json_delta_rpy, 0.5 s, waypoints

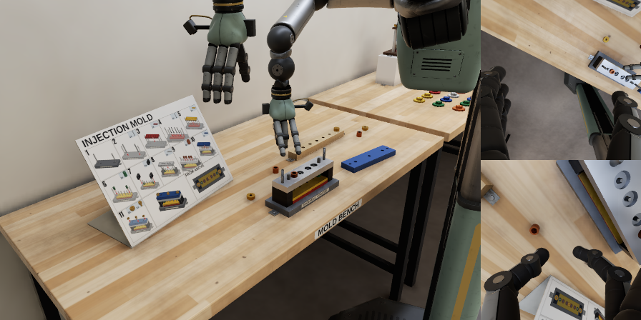R 439 4 128, -2 5 -100, -55 84 5, 29, tips 0 -24 145, 23 103 129, 0 23 147, -23 102 129. L 439 349 413, 0 0 -100, 0 -100 0, 126, tips 0 76 145, 23 -74 147, 0 -74 147, -23 -74 147. Base. Camera 92 1113 655, 36 -82 -45, -92 -38 -4

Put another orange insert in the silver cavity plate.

{"right": {"position": {"x": 28.9, "y": -41.8, "z": -75.6}, "rotation": {"roll": -0.4, "pitch": 0.5, "yaw": -6.3}, "grip": 0.24, "thumb": {"thumb_x": 0.0, "thumb_y": 0.3, "thumb_z": 0.0}, "index": {"index_x": 0.0, "index_y": -0.7, "index_z": 0.3}, "middle": {"middle_x": 0.0, "middle_y": 0.3, "middle_z": 0.0}, "ring": {"ring_x": 0.0, "ring_y": 0.5, "ring_z": 0.3}}, "left": {"position": {"x": -0.3, "y": 0.3, "z": 0.1}, "rotation": {"roll": 0.0, "pitch": -0.1, "yaw": 0.0}}, "base": {"forward": 0.0, "left": 0.4, "turn_left": 0.0}}
